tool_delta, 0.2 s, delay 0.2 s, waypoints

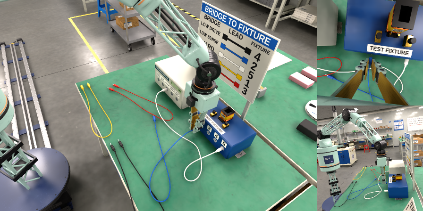R 172 777 642, 0 100 0, 51 0 -86, 11. Base. Camera 841, 0 71 71, 100 -1 0

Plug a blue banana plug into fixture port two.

R523500500499501501489 B500500500
